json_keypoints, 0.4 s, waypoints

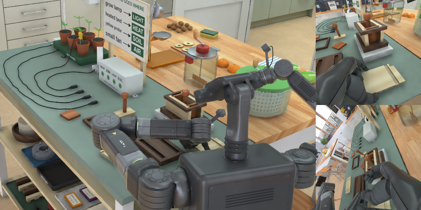R 489 -175 203, -33 91 -26, 90 21 -39, 26, tips 15 26 124, 24 67 125, 7 67 125, -10 41 66, -21 39 59. L 417 -67 16, 15 -47 -87, -95 -30 -1, 42, tips 15 -8 124, 15 -86 125, 7 -44 71, -10 -40 63, -21 -39 57. Base. Camera -887 557 947, 83 -29 -47, -30 -95 5
{"right": {"points": [529.0, -284.3, 234.1, 468.7, -180.2, 212.4, 510.1, -170.3, 194.3], "thumb": [15.1, 26.1, 124.4], "index": [23.6, 67.4, 125.5], "middle": [6.6, 67.1, 125.4], "ring": [-9.7, 40.7, 66.3], "little": [-21.5, 39.1, 59.4]}, "left": {"points": [398.8, -10.4, 120.0, 387.8, -76.3, 15.7, 446.9, -57.8, 16.1], "thumb": [15.3, -7.8, 124.5], "index": [15.2, -85.8, 125.5], "middle": [6.6, -43.6, 71.3], "ring": [-9.6, -39.9, 63.2], "little": [-21.1, -39.2, 57.5]}, "base": [0.0, 0.0, 0.000]}

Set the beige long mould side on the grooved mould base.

{"right": {"points": [529.2, -283.2, 234.4, 468.8, -179.1, 212.7, 510.3, -169.1, 194.6], "thumb": [15.2, 25.8, 124.6], "index": [22.9, 67.4, 125.4], "middle": [6.5, 67.2, 125.4], "ring": [-9.7, 40.8, 66.3], "little": [-21.3, 39.1, 59.4]}, "left": {"points": [398.4, -10.0, 122.8, 394.3, -73.8, 18.5, 439.5, -59.6, 18.9], "thumb": [15.2, -21.6, 123.4], "index": [16.0, -71.9, 124.4], "middle": [6.6, -43.6, 66.3], "ring": [-9.5, -40.4, 58.2], "little": [-20.1, -40.2, 54.5]}, "base": [0.1, -0.2, 0.000]}
